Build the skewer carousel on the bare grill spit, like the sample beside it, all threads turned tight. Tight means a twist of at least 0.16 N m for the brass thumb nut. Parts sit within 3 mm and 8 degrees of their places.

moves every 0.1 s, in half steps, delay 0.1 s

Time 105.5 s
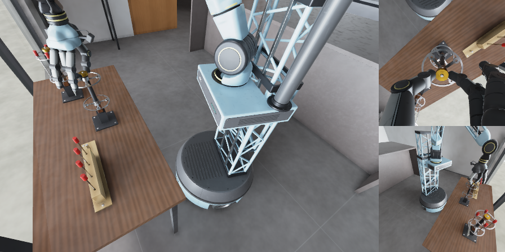C549 R395593407500600500464500407026t500474676i530595676m500524678r470595676e488466443

R500498500502598500500
R500498500500596500500
R500498500500568500500
R500498502500532500500
hold
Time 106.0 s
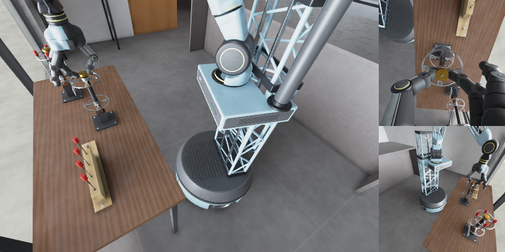C549 R395593407500600500415500448026t500474676i530595676m500524678r470595676e489464436

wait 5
R502496500
hold
hold
hold
Rt500509497m500487496
Rt500502499m500497499
Rt500499500m500501500
hold
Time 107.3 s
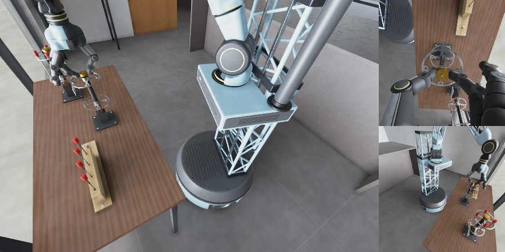C549 R396593407500600500415500448028t500474676i530595676m500525678r470595676e490464436

Rt500499500
Rt500499500m500500499
Rt500496500m500503500
Rt500496500m500504500
Rm500503500
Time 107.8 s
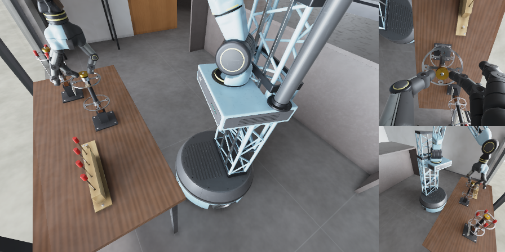C549 R396592407500600500415500448033t500471676i530595676m500527678r470595676e490464436

Ri500502499r500502499
R500500500500488500500i500514492r500514492
R500500500500454500500t500499500i500520489r500517491e495506522
R500500500500420500500i500518489r500516490
R500500502500404500500i500513491r500514490
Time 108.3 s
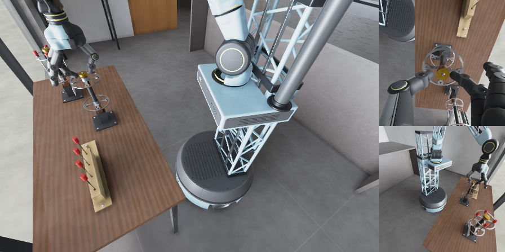C549 R396592407500600500427500432038t500468676i530610668m500529678r470609669e489465439

R500500500500400500500i500511492r500512491
R500500498500400500500
R500500500500400500500i500505496m500501500r500505496
R500500500498402500500e492520547
R500500500498402500500
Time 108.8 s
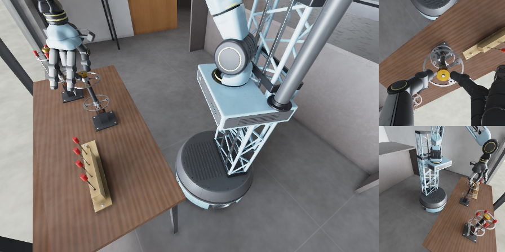C549 R396592407500600500506500400039t500468676i530624658m500530678r470623658e488468449

R500500502500402500500i500502498r500501499
R500500500500400500500
R500500498500398500500i500503497
R500502500500398500500
R500500500500396500500e483536558
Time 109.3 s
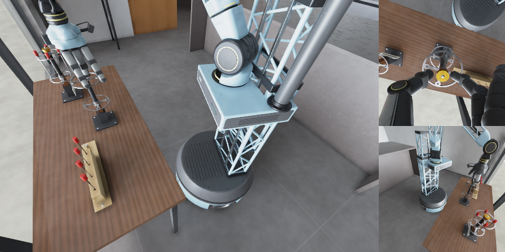C549 R396592407500600500581500442039t500468676i530622659m500530678r470624657e485474460

R498500498498396500500
R498500500498398500500
R500502500500398500500
R502500498500398500500
R500502500500400500500
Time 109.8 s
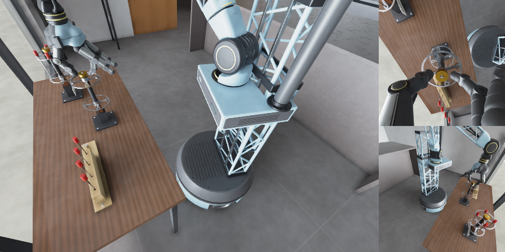C549 R396592407500600500596500529039t500468676i530622659m500530678r470624657e480485475

R500500500500402500500
R500500498500402500500
R500500498498402500500
R500502500498402500500
R500502500500404500500
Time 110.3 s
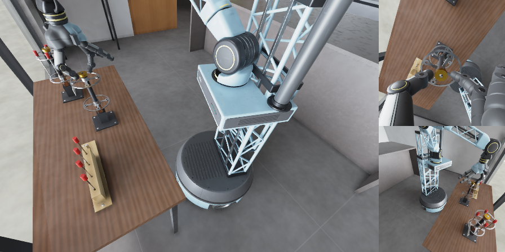C549 R395592407500600500539500592039t500468676i530622659m500530678r470624657e475497486

R500500498500404500500
R500500498500406500500
R500500500500406500500
R502500500500406500500
R500500498500404500500
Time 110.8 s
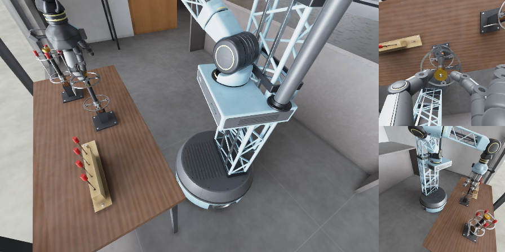C549 R395592407500600500457500590039t500468676i530622659m500530678r470624657e471510493

R500502500500406500500
R500502498498408500500
R500500500500408500500e481554521
R500500500500408500500
R500500498500408500500
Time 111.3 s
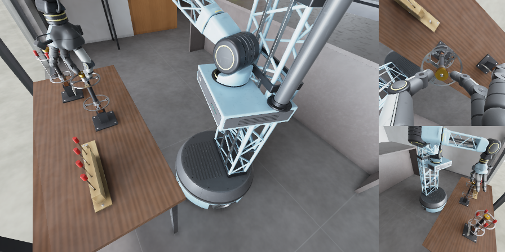C549 R395592407500600500404500529039t500468676i530622659m500530678r470624657e466523498

R500500498500410500500
R502500500500410500500
R500500500500410500500
R500502500500430500500
R500500500500466500500
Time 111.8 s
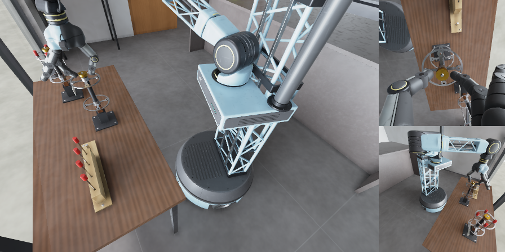C549 R396592407500600499409500459039t500468676i530622659m500530678r470624657e463531500

hold
hold
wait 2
Ri500503497
Rt500504500m500497500
Rt500505500m500496500
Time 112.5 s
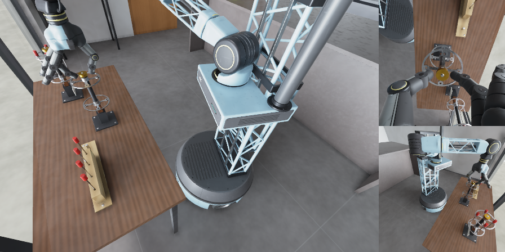C549 R396592407500600500416500446038t500468676i530622660m500530678r470624657e463533501

Rt500505500i500503497m500496500
Rt500505500m500496500
Rt500505500m500496500
Rt500502500m500501500
Rt500504499i500503498m500493498r500498502
Rt500509497i500499501m500484495r500493506
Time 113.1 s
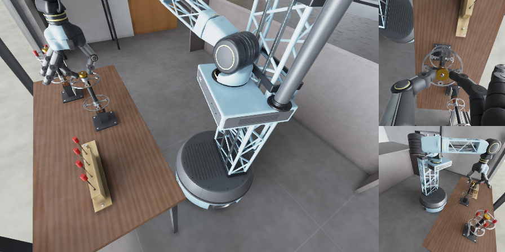C549 R396592407500600500416500446030t500474676i530621660m500527678r470624657e463533501

Rt500513495i500494505m500479492r500493506
Ri500492506m500480493r500492506
R500500500500522500500t500514495i500491507m500480493r500492506
R500500500500556500500i500493505r500492506
R500498500502582500500i500492505r500492505e510466492
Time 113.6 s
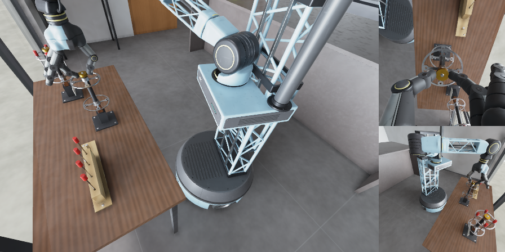C549 R396593407500600499411500455026t500475675i530613667m500524677r470614666e463531500

R500498500502590500500r500492505
R500500500500592500500i500494504r500492505
R500498500498592500500i500494504r500492505
R500500500500592500500r500492504
R500498500500592500500i500499501
